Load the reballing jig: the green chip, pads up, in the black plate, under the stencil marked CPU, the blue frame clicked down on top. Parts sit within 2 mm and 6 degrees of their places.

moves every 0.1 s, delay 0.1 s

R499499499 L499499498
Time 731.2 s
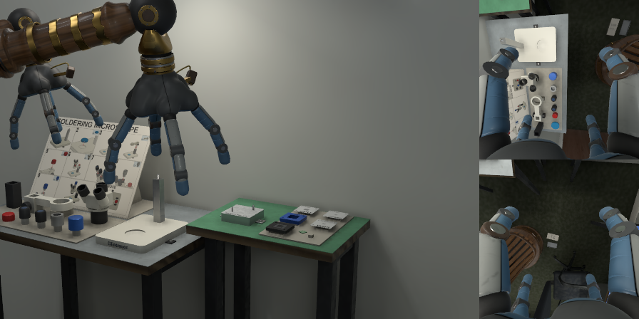C513 R466571541506599512532509406195t500390679i609500679m500609679r391500679e359519536 L382578663524597501525495403195t500610679i610500679m500390679r390500679e275535615

Ri503500499r497500499
Ri513500494r487500494
Ri523500489r477500489
Ri526500486r474500486
R500500498i522500486r478500486
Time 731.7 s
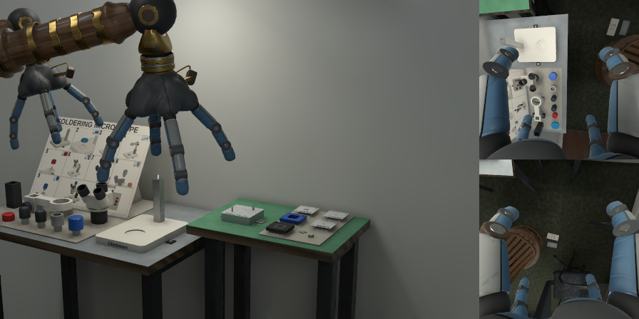C513 R466570542506599512532509406195t500390679i626500672m500609679r374500672e359519536 L382578663524597501525495403195t500610679i610500679m500390679r390500679e275535615

Ri516500488r484500488
hold
hold
hold
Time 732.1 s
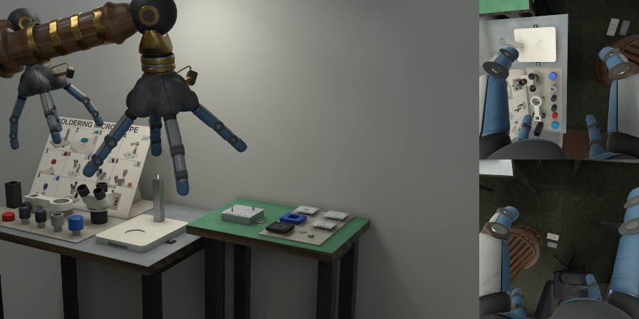C513 R466571541506599512532509406195t500390679i646500658m500609679r354500658e359519536 L382578663524597501525495403195t500610679i610500679m500390679r390500679e275535615

hold
R500498498
R502497498500499499500
R504496499500498498500
R507495498500497497500
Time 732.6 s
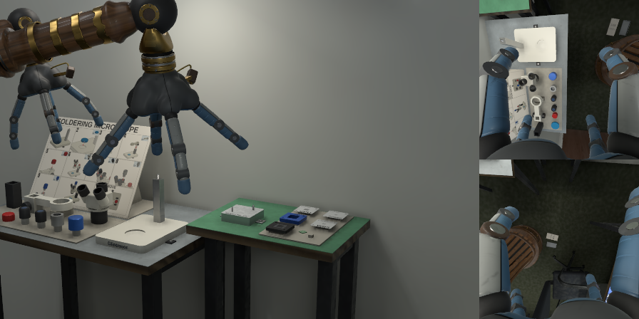C513 R467570541507599512533509406195t500390679i646500658m500609679r354500658e359519536 L382578663524597501525495403195t500610679i610500679m500390679r390500679e275535615

R509494498500496497500
R510492498500495496500e507502495
R511491498500494495500e507504493
R513490498500494495500e508503494
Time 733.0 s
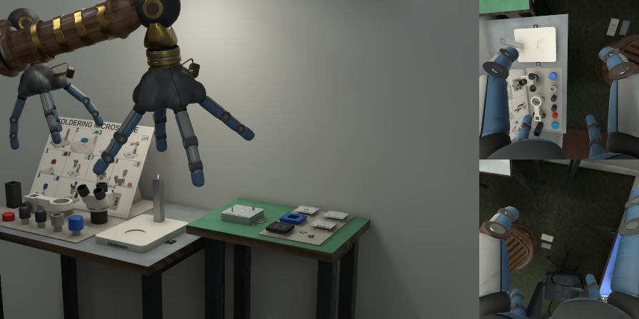C513 R471567541511599512540506408195t500390679i646500658m500609679r354500658e361519535 L382578663524597501525495403195t500610679i610500679m500390679r390500679e275535615

R514489498500493494500e509502494
R515488498499492494500e509502493
R516487498499492493500e510503492
R517486498499491493500e510503491
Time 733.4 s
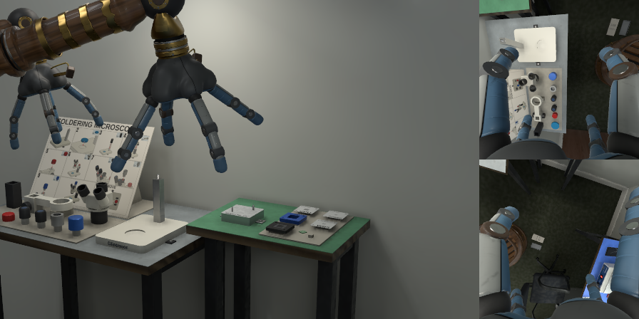C513 R479562541518598512550501414195t500390679i646500658m500609679r354500658e365521532 L382578663524597501525495403195t500610679i610500679m500390679r390500679e275535615

R517486499498489493500e511504490
R517485499498489492500e510504490
R517485499498488491500e509505489
R516485500497487491500e510505487
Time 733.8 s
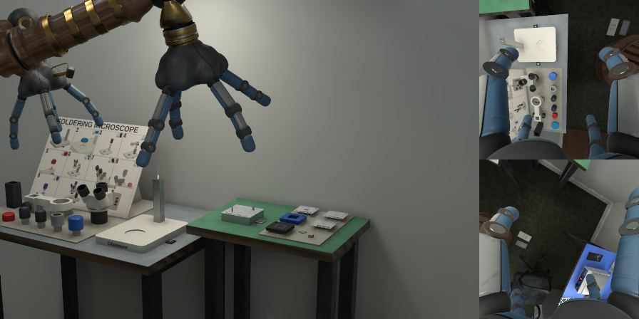C513 R487556541527596512564492423195t500390679i646500658m500609679r354500658e369523528 L382578663524597501525495403195t500610679i610500679m500390679r390500679e275535615

R515486500497487492500e510505487
R514487501496486492500e509505486
R513487502496485491500e509505485
R511488503496484491500e508505484
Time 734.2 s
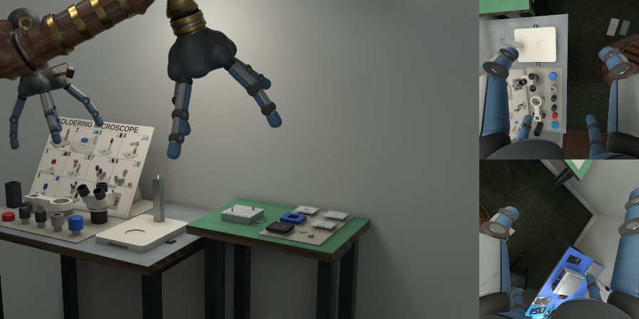C513 R494550542536593513577479440195t500390679i646500658m500609679r354500658e373525522 L382578663524597501525495403195t500610679i610500679m500390679r390500679e275535615

R509490503495484492500e507506483
R508491504494483492500e507506483
R506493505494482492500e506506482
R503495507494482492500e504506481
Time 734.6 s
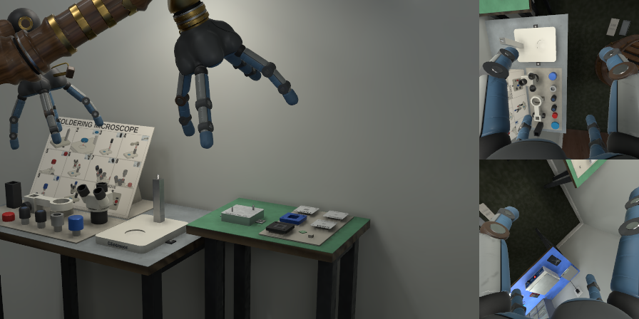C513 R499545545543589515586464464195t500390679i646500658m500609679r354500658e376527514 L382578663524597501525495403195t500610679i610500679m500390679r390500679e275535615

R500499508494481493500e503507481
R498501509493481493500e503507481
R496503508493481493500e501506481
R494504508493480494500e501505481
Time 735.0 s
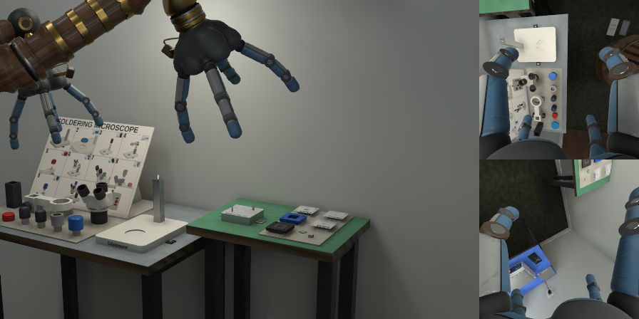C513 R499545549548586518588453495195t500390679i646500658m500609679r354500658e378530505 L382578663524597501525495403195t500610679i610500679m500390679r390500679e275535615

R493506507493480495500e501505482
R494507505492481495500e501505483
R495506502492481494500e501504484
R497505498492482495500e502503485
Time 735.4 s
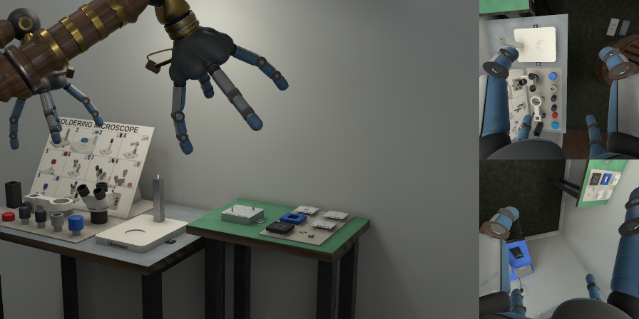C513 R496548553549584522578447532195t500390679i646500658m500609679r354500658e378533495 L382578663524597501525495403195t500610679i610500679m500390679r390500679e275535615

R498504495492484495500e503502486
R500502493492485495500e503502487
R501501491492485495500e504501488
R502501488491485495500e504501488
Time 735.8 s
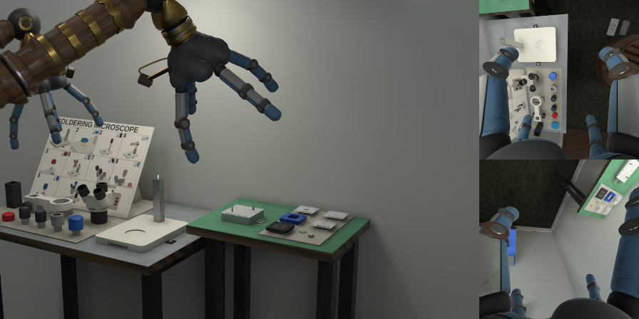C513 R496550551550584522565447554195t500390679i646500658m500609679r354500658e378534491 L382578663524597501525495403195t500610679i610500679m500390679r390500679e275535615

R502502487491486495500e504501488
R502502487491487496500e504501488
R502502487491487496500e504500489
R502503488491486496500e503500489
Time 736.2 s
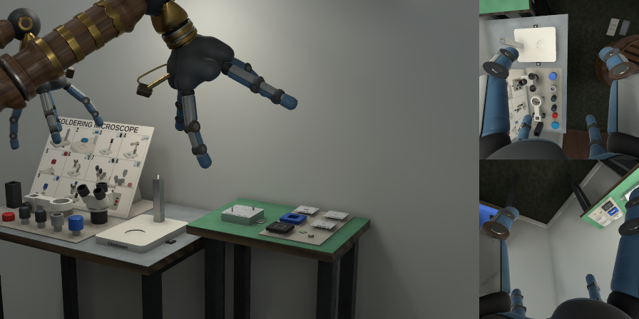C513 R497551546551584521548452574195t500390679i646500658m500609679r354500658e379535485 L382578663524597501525495403195t500610679i610500679m500390679r390500679e275535615

R501504488491486496500e503500489
R500504488491487496500e502501489
R499504488491487496500e502501489
R499505488491487497500e501500489
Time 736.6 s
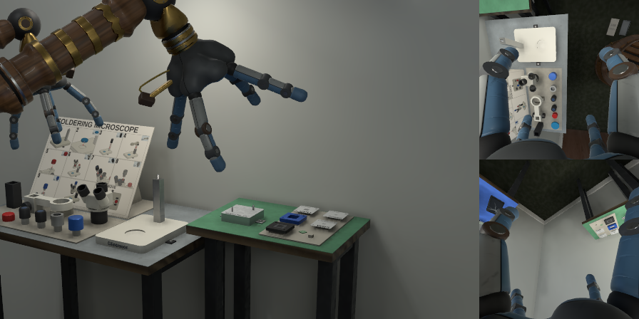C513 R498553541552583520527462589195t500390679i646500658m500609679r354500658e379536480 L382578663524597501525495403195t500610679i610500679m500390679r390500679e275535615

R498505489492487497500e501500490
R497506489492488497500e500501490
R497506489492488498500e500501490
R497506490492488498500e501500491
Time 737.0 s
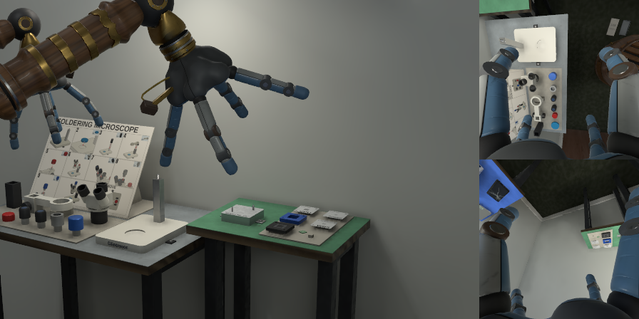C513 R497556537552584519507474596195t500390679i646500658m500609679r354500658e378536475 L382578663524597501525495403195t500610679i610500679m500390679r390500679e275535615

R496506491492488498500e500500491
R496506491493488498500e499500491
R496506491493489498500e499500492
R496506492493490498500e499500493
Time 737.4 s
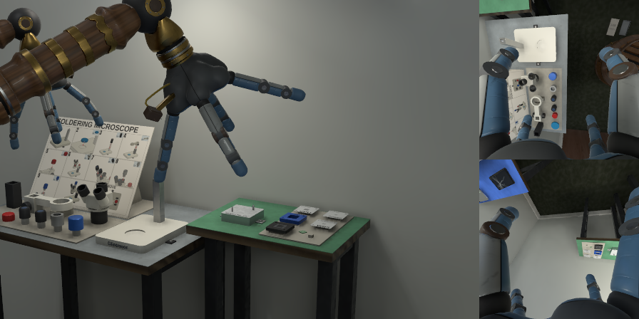C513 R496559533551584518486488598195t500390679i646500658m500609679r354500658e377537470 L382578663524597501525495403195t500610679i610500679m500390679r390500679e275535615

R495506493494490499500e500500493
R495506493494490499500e500500493
R495506493494490499500e499500493
R495506494495491499500e499500494
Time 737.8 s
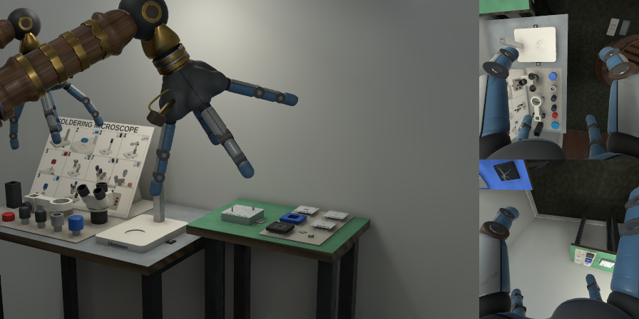C513 R494562531550585517472497596195t500390679i646500658m500609679r354500658e375537468 L382578663524597501525495403195t500610679i610500679m500390679r390500679e275535615

R495505495495491499500e499500494
R495505495495492499500e500500494
R495505495496492499500e499500495
R495505495496493500500e499500495
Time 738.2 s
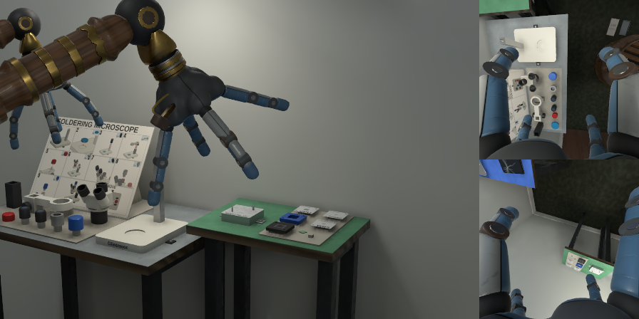C513 R492564529549585517459505591195t500390679i646500658m500609679r354500658e374538465 L382578663524597501525495403195t500610679i610500679m500390679r390500679e275535615

R495504496496494500500e500500496
R496504496497494499500e500500496
R496504497497494499500e500500496
R496503496497495500500e501500496
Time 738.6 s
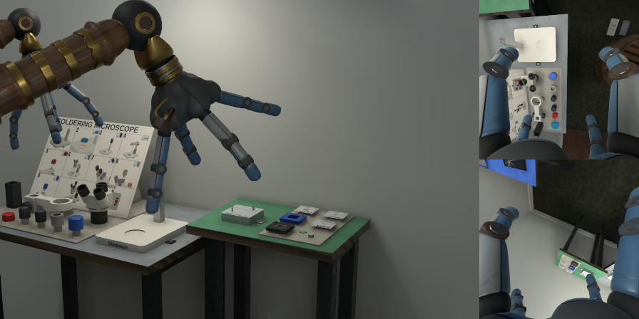C513 R491566527548586517450510586195t500390679i646500658m500609679r354500658e372538464 L382578663524597501525495403195t500610679i610500679m500390679r390500679e275535615

R496502497498496500500e501500497
R497502498498496500500e501499497
R497502498498496500500
R497501498499497500500
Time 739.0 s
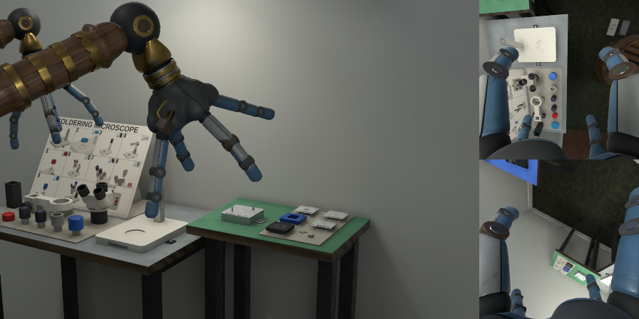C513 R490568527547587517444514582195t500390679i646500658m500609679r354500658e371538463 L382578663524597501525495403195t500610679i610500679m500390679r390500679e275535615

R498501498499498500500
R498500498
hold
hold
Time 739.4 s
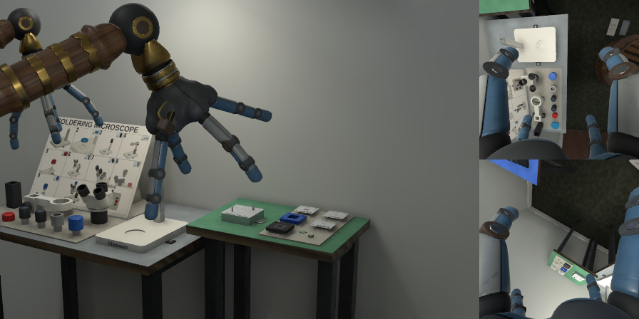C513 R489568526547587517442515580195t500390679i646500658m500609679r354500658e371538463 L382578663524597501525495403195t500610679i610500679m500390679r390500679e275535615

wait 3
R499499498
hold
hold
R499500493500499499500t500502500m500499500 L501499497t500498500i498500500m500502500r502500500
R499500486499499499500t500508500m500493500 L505499492501502499500t500493500i493500500m500507500r507500500
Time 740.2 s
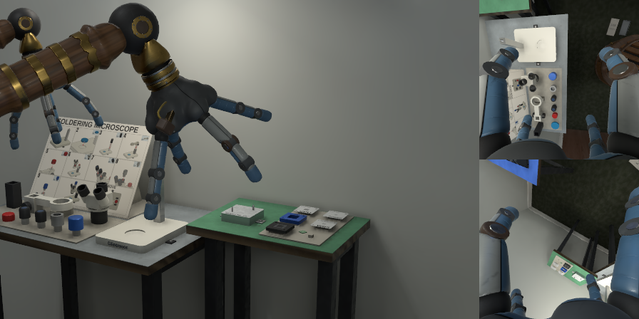C513 R489568526547587517442515580195t500390679i646500658m500609679r354500658e370538463 L382578663524597501525495403195t500610679i610500679m500390679r390500679e275535615

R500500483t500512500m500488500 L513497482501504498500t500488500i488500500m500512500r512500500
R500500484499500500500t500511500m500489500 L520496473501506498500t500489500i488500500m500512500r512500500
R500500489t500508500m500489500 L527496465502507498500t500492500i489500500m500511500r511500500e513503497
Rt500506500m500489500 L532496460502508497500t500495500i489500500m500511500r511500500e514503497
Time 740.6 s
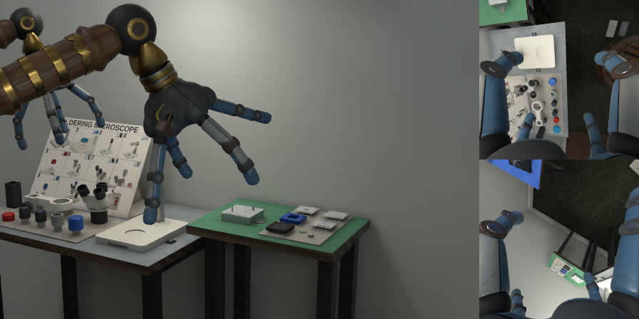C513 R489568520547587517441516579177t500402679i646500658m500598679r354500658e367539463 L387577656526597500519495402177t500598679i598500679m500402679r402500679e278536613

Rt500505500m500489500 L533496459502509496500t500495500i489500500m500511500r511500500e517504495
Rt500505500m500489500 L532496460502509496500t500494500i489500500m500511500r511500500e519505492
Rt500507500m500489500 L532495459502509496500t500493500i489500500m500511500r511500500e521505490
Rt500507500m500489500 L532495459502509496500t500492500i489500500m500511500r511500500e522505487
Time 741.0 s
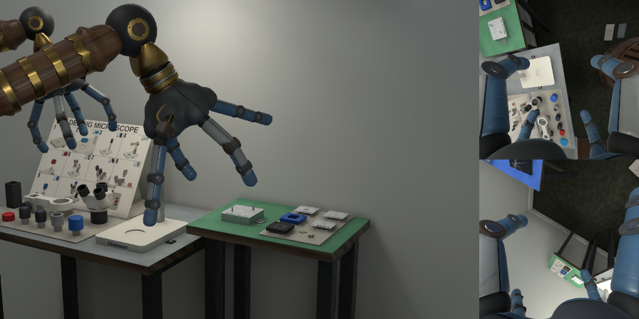C513 R489569519547587516442517579154t500410679i646500658m500584679r354500658e367539463 L404575636531595500504498400154t500590679i584500679m500416679r416500679e287538610

Rt500508500m500489500 L532496459502509496500t500491500i488500500m500512500r512500500e524506483
Rt500508500m500489500 L532496459503509496500t500491500i488500500m500512500r512500500e525506479
Rt500508500m500489500 L533495459503509496500t500491500i488500500m500512500r512500500e527506472
Rt500508500m500488500 L533495460503509496500t500491500i488500500m500512500r512500500
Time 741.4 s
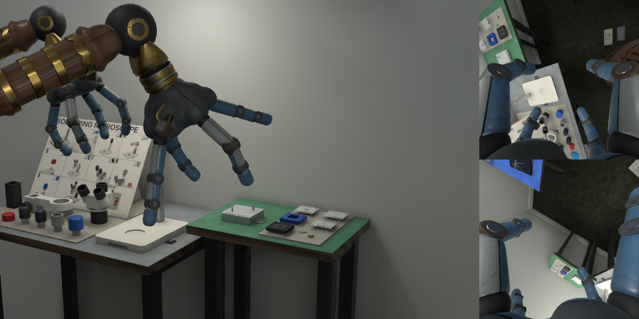C513 R489569519547587516442517579134t500419679i646500658m500573679r354500658e367539463 L417574620535594499492502400133t500581679i572500679m500428679r428500679e294540604

Rt500508500m500488500 L529496463503508496500t500491500i488500500m500512500r512500500
Rt500508500m500488500 L525497465502507496500t500490500i488500500m500512500r512500500
Rt500510500m500487500 L526496465503507496500t500488500i488500500m500512500r512500500e526498444
Rt500511500m500487500 L530495463504507496500t500488500i487500500m500513500r513500500e527495449
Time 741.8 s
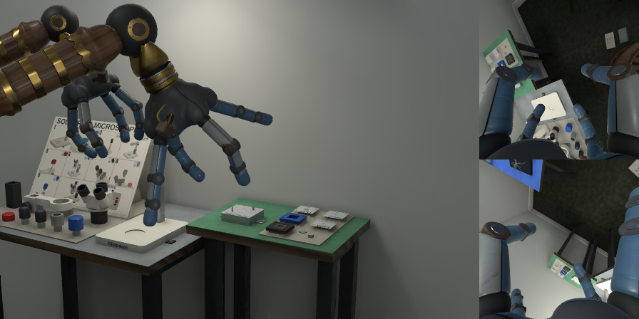C513 R489569519547587516442517579111t500429679i646500658m500559679r354500658e367539463 L431572603540592497479506402108t500569679i558500679m500442679r442500679e307542583

Rt500512499m500487495 L532495462504507496500t500488500i489500500m500511500r511500500e526492456
Rt500512500m500487490 L532495461504508496500t500487500i494500500m500506500r506500500e524491462
Rt500512500m500489488 L533495461504508495500t500487500i496500500m500504500r504500500e522491467
Rt500512500m500488488 L532496461504508495500t500497499i495500499m500505499r505500499e521490471
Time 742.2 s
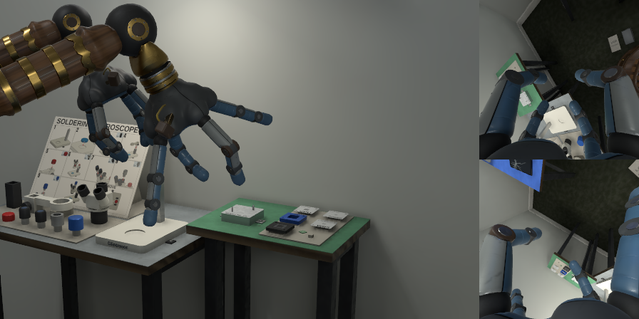C513 R489569519547587516442517579080t500443679i646500658m500543675r354500658e367539463 L445571586544590497468512406079t500554679i545500679m500455679r455500679e318539563

Rt500512494m500489493 L529496464503507496500t500489496i481500493m500519493r519500493
Rt500513489m500489496 L524496469503506496500t500496500i500500499m500500499r500500499
Rt500511486 L516496479502505497500t500491498i492500497m500508497r508500497
Rt500511489m500494499 L508498490501502498500t500501502i510500504m500490504r490500504
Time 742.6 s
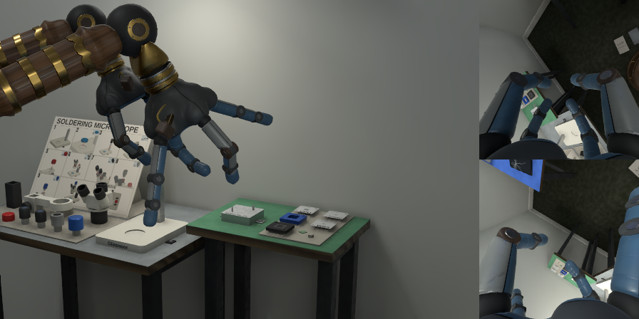C513 R489569519547587516442517579051t500459674i646500658m500529664r354500658e367539463 L459569570548588496458519411056t500542677i533500675m500467675r467500675e326534552

Rt500510494m500495499 L502499498
Rm500497500 L499499500500501499500
Rt500505500m500498500
Rt500504500 Li501500500m500499500r499500500
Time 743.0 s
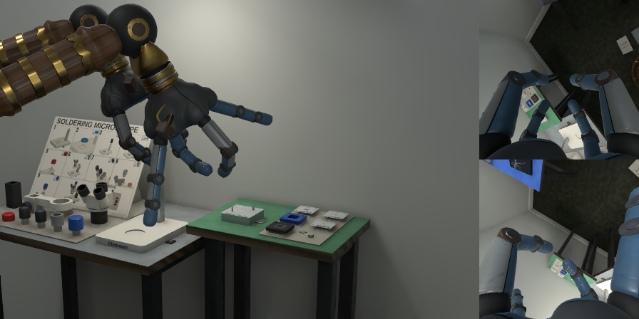C513 R489569519547587516442517579031t500472663i646500658m500523663r354500658e367539463 L461569567549587496456521412066t500543679i542500679m500458679r458500679e327534551

Rt500504500
Rt500501500
Rt500503498i499500501m500496498r501500501
R498499502t500502500i500500499m500499500r500500499 L497499501
Rt500502499i499500500m500497499r501500500
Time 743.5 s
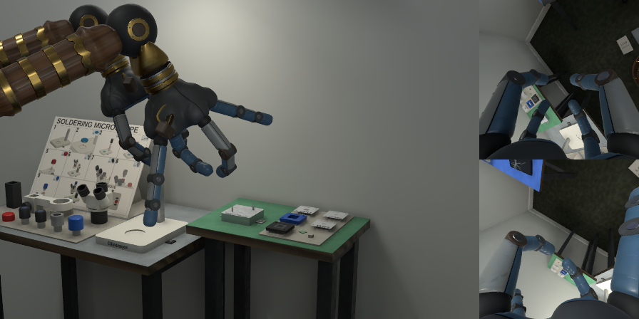C513 R489569519547587517442516579026t500476663i646500658m500521662r354500658e367539463 L461569566550587496456521413067t500543679i543500679m500457679r457500679e327534551

Rt500504498i496500503m500495497r504500503
Rt500501501i505500496m500502501r495500496
R498499500t500500501i505500496r495500496
Ri509500492r491500492
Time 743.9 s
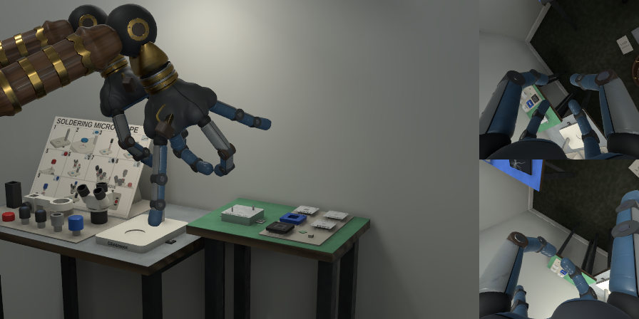C513 R489569519547587516442517579020t500479662i641500662m500519661r359500662e367539463 L461569567550587496456521413067t500543679i543500679m500457679r457500679e326534551

Ri504500496r496500496 L498499501 B503502500
B509504500
R499499502 B515507500
B521511500
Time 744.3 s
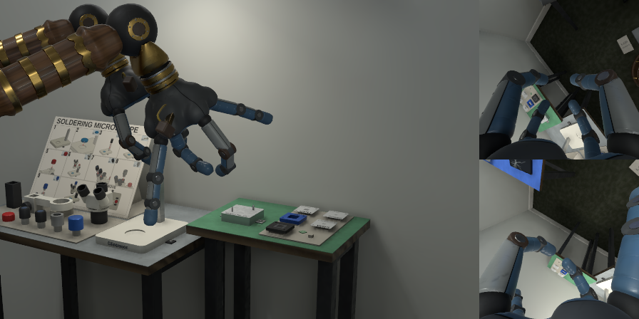C513 R490568520547587517442516580024t500478663i646500657m500522663r354500657e368539465 L462568568550587496456521413067t500543679i543500679m500457679r457500679e328534553

B527514501
B532516501
B536518500
B540521500
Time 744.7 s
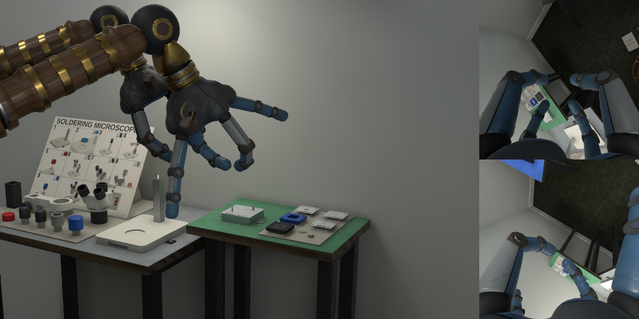C513 R499569531547587517441517579024t500478663i646500657m500522663r354500657e377539474 L471569578550587496456521412067t500543679i543500679m500457679r457500679e336534562

B543522501
B546523501
B548524501
B549525501
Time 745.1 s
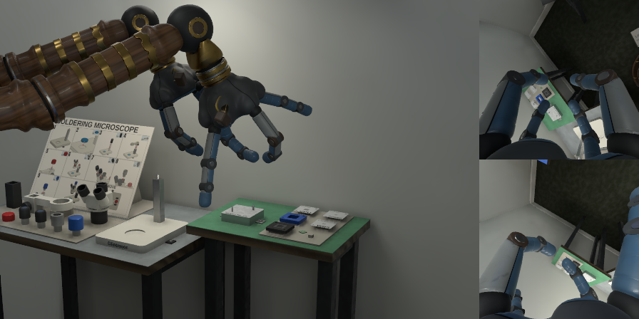C513 R512568547547587517441517579024t500478663i646500657m500522663r354500657e390539491 L484568594550587496456521412067t500543679i543500679m500457679r457500679e350534579

B549525501
B549525500
B548525500
B546524501
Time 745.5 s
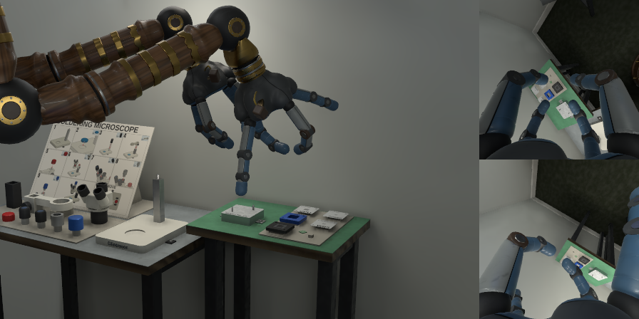C513 R529569566547587517441517579024t500478663i646500657m500522663r354500657e406539510 L500569614550587496457521412067t500543679i543500679m500457679r457500679e366534598

B543522501
B540520501
B536518500
B531516500
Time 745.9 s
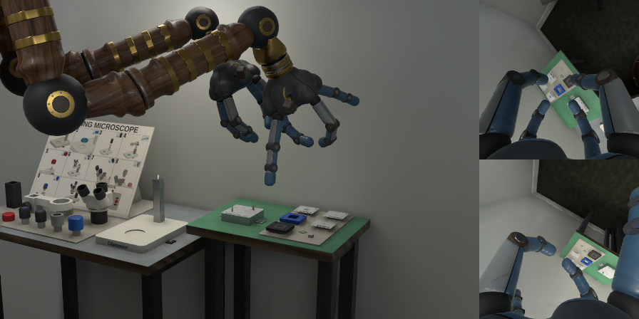C513 R543569583547587517441517579024t500478663i646500657m500522663r354500657e420539527 L514569631550587496457520412067t500543679i543500679m500457679r457500679e379534614

B526513501
B521510501
B515508500
B508505500
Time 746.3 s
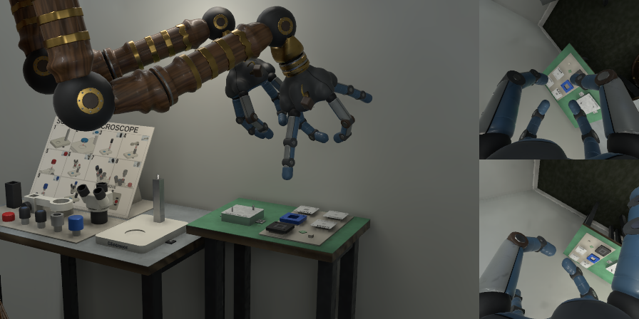C513 R551569594547587517441517579024t500478663i646500657m500522663r354500657e429540537 L523569641550587496457520412067t500543679i543500679m500457679r457500679e388534625

hold
hold
hold
hold
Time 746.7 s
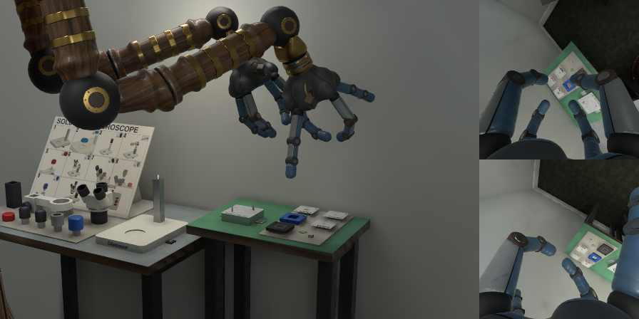C513 R552568596547587517441517579024t500478663i646500657m500522663r354500657e430540539 L524568643550587496457521412067t500543679i543500679m500457679r457500679e389534627

hold
hold
hold
hold
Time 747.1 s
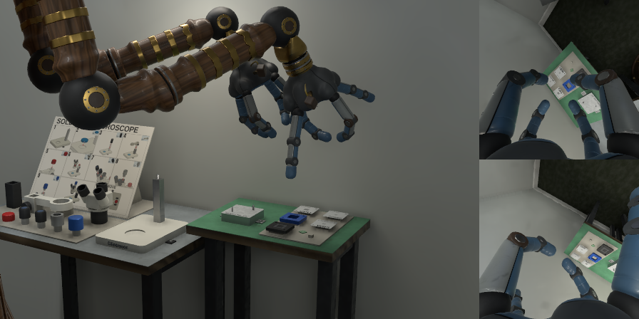C513 R553569596547587517441517579024t500478663i646500657m500522663r354500657e431539539 L524569643550587496457521412067t500543679i543500679m500457679r457500679e390534626

hold
R498499500 L498500500
R499503501e504503498 L499504501e503503498
R499510501e504510498 L499509501e503509498
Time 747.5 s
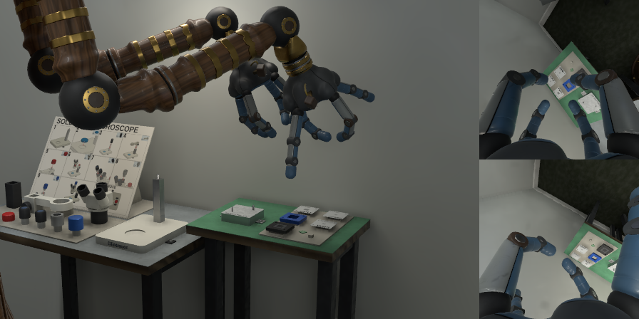C513 R553569596547587517441517579024t500478663i646500657m500522663r354500657e431539539 L524569643550587496457521412067t500543679i543500679m500457679r457500679e390534627

R499516501e503516498 L499515501e503516499
R499520500e502519499 L499520501e502519500
R498524500e500520500 L498525500e500520501
R498522500e500520500 L498523500e501520500
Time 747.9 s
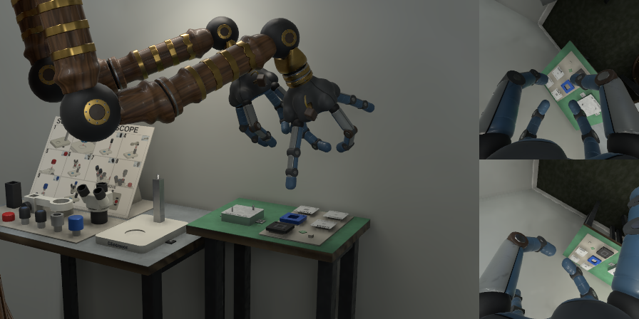C513 R553576596547587517441516579024t500478663i646500657m500522663r354500657e431546539 L524576643550587496457521412067t500543679i543500679m500457679r457500679e390541627

R498520501e502520500 L498521501e502520499
R498519501e503520499 L498519501e502519499
R499518500e503519498 L499518500e503519498
R499518500e503519498 L499518500e503519498
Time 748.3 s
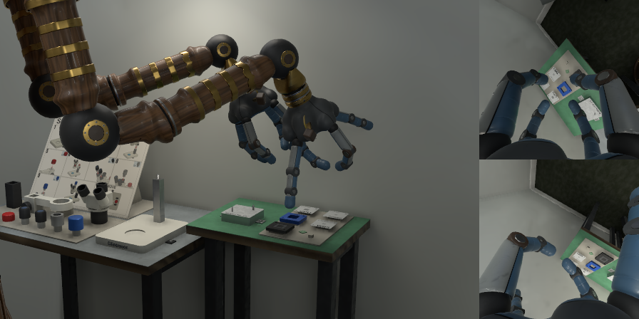C513 R553586596547587517441516579024t500478663i646500657m500522663r354500657e430555539 L524586643550587496457521412067t500543679i543500679m500457679r457500679e389550627

R498519501e503519498 L498519500e502519499
R498519501e503519499 L498519500e502519499
R499518501e503519499 L499518501e503519498
R498518501e503519499 L499519501e503519498
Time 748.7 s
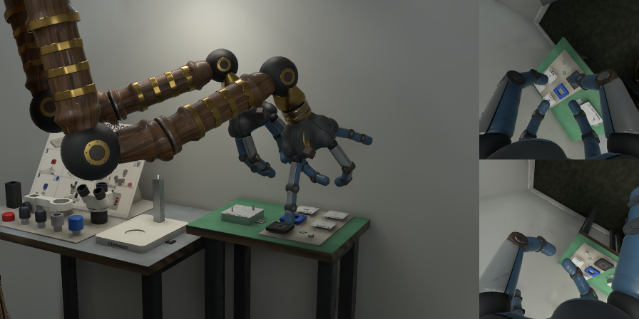C513 R553595596547587517441517579024t500478663i646500657m500522663r354500657e430564539 L524595643550587496457521412067t500543679i543500679m500457679r457500679e389559627

R499518500e503519498 L499519500e502519499
R499519500e503519498 L498519500e502519499
R499519500e503519498 L498519501e502519499
R498515500e504519498 L499516501e503518498
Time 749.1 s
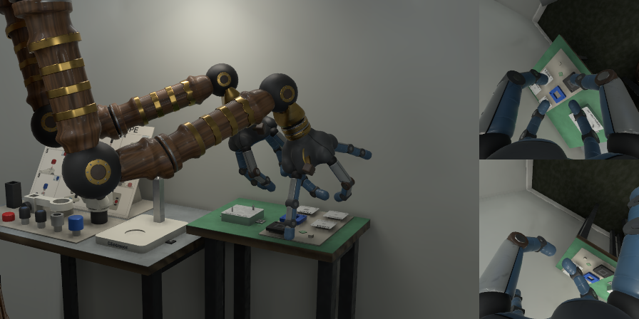C513 R553604596547587517441517579024t500478663i646500657m500522663r354500657e430573539 L524604643550587496457521412067t500543679i543500679m500457679r457500679e389568627

R498509501e505516497 L499510500e504515497
hold
hold
L498499501
